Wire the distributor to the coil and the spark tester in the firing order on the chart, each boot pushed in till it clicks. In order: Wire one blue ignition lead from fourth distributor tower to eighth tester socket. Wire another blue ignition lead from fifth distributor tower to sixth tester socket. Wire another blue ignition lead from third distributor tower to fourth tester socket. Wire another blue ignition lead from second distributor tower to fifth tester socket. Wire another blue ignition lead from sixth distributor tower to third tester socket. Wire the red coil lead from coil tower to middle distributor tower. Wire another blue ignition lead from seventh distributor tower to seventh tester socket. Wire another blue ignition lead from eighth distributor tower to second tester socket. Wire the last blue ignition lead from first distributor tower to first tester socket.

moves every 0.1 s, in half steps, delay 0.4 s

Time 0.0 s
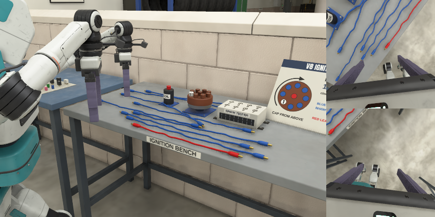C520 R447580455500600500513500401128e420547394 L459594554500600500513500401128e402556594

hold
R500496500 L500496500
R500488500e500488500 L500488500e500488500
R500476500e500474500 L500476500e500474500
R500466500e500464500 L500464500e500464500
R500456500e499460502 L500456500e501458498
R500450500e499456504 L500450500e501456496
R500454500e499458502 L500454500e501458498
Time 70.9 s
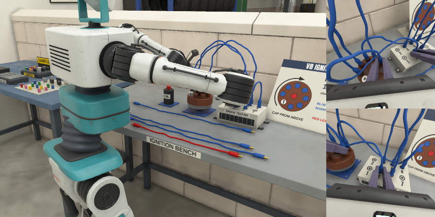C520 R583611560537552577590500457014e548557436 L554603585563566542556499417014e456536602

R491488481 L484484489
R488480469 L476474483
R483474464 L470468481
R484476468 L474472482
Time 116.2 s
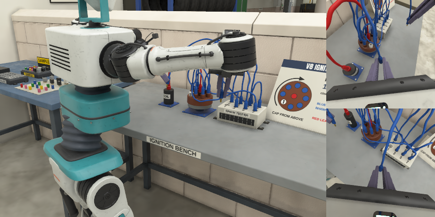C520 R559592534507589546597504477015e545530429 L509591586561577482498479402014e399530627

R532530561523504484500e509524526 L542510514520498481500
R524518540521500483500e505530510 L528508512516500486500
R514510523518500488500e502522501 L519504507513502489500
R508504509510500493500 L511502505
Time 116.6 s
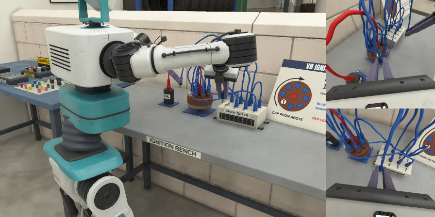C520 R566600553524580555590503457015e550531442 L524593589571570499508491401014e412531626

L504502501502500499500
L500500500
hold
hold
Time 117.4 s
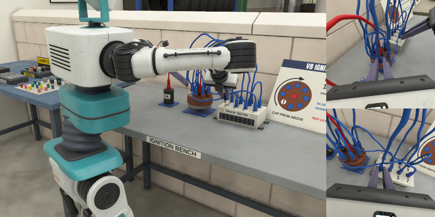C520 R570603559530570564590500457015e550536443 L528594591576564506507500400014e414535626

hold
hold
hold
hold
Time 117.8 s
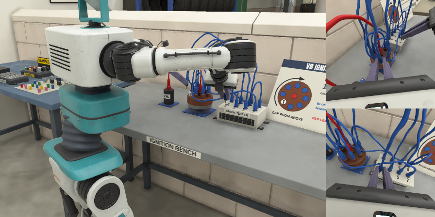C520 R570603559530570564590500457015e550536443 L528594591576564506507500400014e414535626

hold
hold
hold
hold
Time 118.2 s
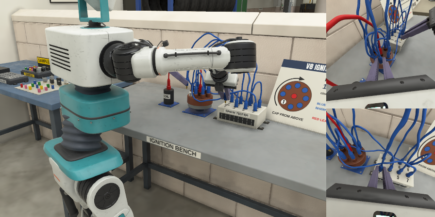C520 R570603559530570564590500457015e550536443 L528594591576564506507500400014e414535626

R503506505 L504508501501500498500
R506512508 L508516502
R507514512 L511516499499500498500
R508510515 L511512497
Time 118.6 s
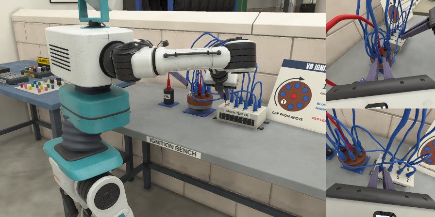C520 R570603559530570564590500457015e550536443 L528594591576564506507500400014e414535626

R508506517 L511506497e514496496
R508504515 L514502496e516496496
R509502513 L514500496e516498496
R509502513 L514500496
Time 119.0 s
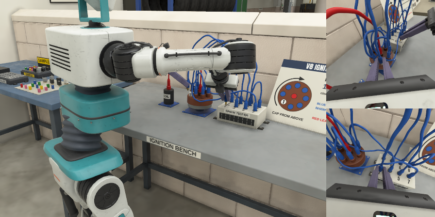C520 R572606562531571564590500457015e551537446 L531598591577563505507500400014e416538626

R506506508 L509502498
R503504505501500498500 L507502498
R501504502 L502504499
R499506502 L501506498
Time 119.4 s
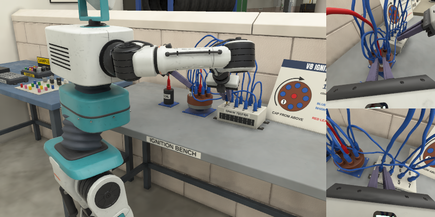C520 R573606565530571564590500457015e551537450 L534598590577563506507500400014e419537625

R500508500 L500508500
R500508500 L500510500
hold
hold
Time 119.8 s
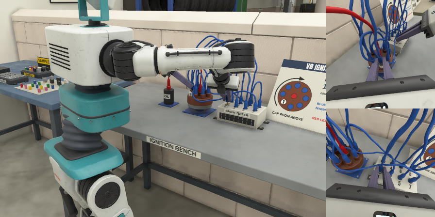C520 R574607565531570564590500457015e552538450 L534599590577563506507500400014e420537625

hold
R500518500 L500518500
R500532500 L500532500
R500540500 L500540500
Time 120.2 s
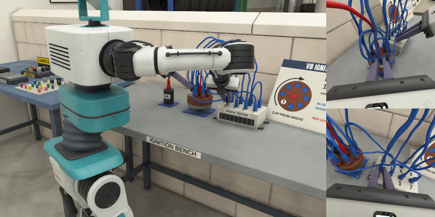C520 R574608566531570564590500457015e552538450 L534599590578563506507500400014e420538625

R501544498 L500544500
R501546498 L500544500
hold
R501538498
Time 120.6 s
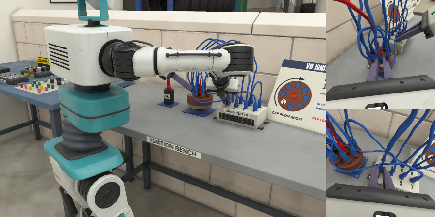C520 R574610565532569565590499457015e552541451 L534602590579561506508500400014e420542625

hold
R501536498 L500534500
R500520500497500503500 L500518500498500506500
R502506501500500500514 L500504500500500500514
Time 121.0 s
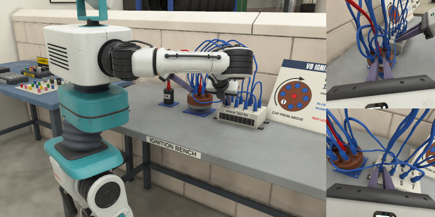C520 R574611566532567566590499457014e552542450 L534603590580560506507501400014e420543625

R501502502500500500506 L500500500500500500506
hold
hold
L502498501
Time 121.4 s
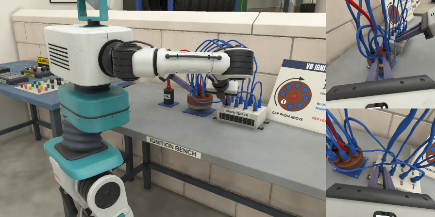C520 R574611566532567567590499457014e552543449 L534603590580559506508501400014e419544626

hold
R499498498 L500498500
R496492491 L492492500
R492482483 L480486498
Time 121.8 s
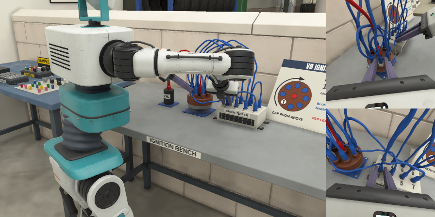C520 R574612566532567566590499457020e552542450 L534603590580560506507500400020e419543626

R487472473 L467476499
R483466466500500500519 L457468496500500500519e465474507
R484466468 L455464496
R485470471e492480471 L457462496
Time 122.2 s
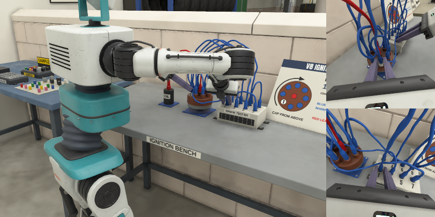C520 R573610564532567567590499457020e551542447 L532601590580560506507500400020e417542626

R483466466 L449446498
R476462454 L439426495
R471466440 L441404494e434448498
R467478432 L450392494e440440491
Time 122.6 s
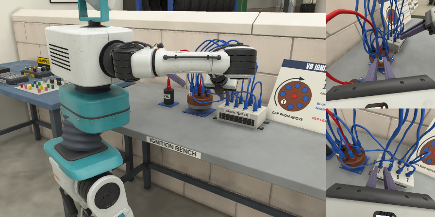C520 R570602557532567567590499457020e550538439 L523593589580560506508500400023e409537627

R470492437 L466388496e454442487
R476502447 L480392498e468452487
R480502461 L484404499e477462487
R485496471 L484422499e480472490
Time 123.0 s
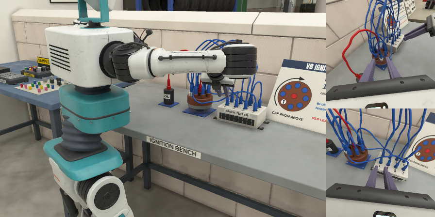C520 R563595545532567567590499457040e545536426 L510573588580559506508501400039e395527627

R492496483 L486444498e485482494
R496498493 L490464499e489488495
L496484501
hold
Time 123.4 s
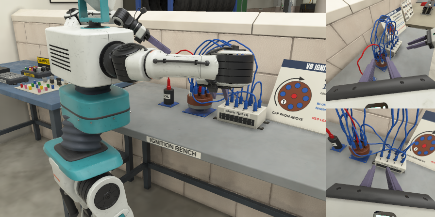C520 R559595535532567567590499457039e540538416 L506552588580560506507500400039e389519624

L500500500
hold
hold
hold
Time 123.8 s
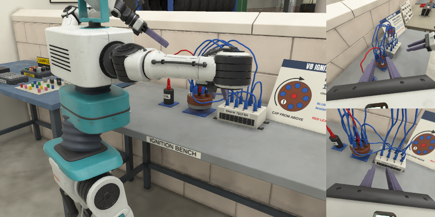C520 R558594534532567567590499457039e539539415 L504548587580560506508500400039e387517623

hold
hold
hold
hold
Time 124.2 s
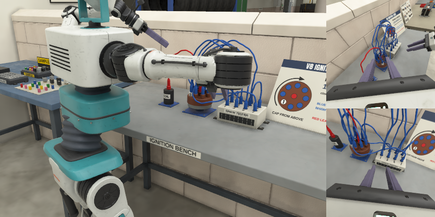C520 R558594534532567567590499457039e539539415 L504548587580560506508501400039e387517623

hold
hold
hold
hold
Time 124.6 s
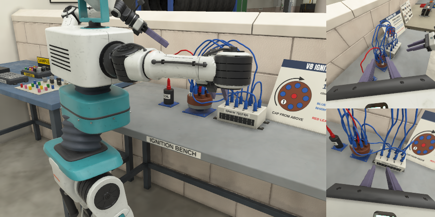C520 R558594534532567567590499457039e539539415 L504548587580560506508501400039e387517623

done
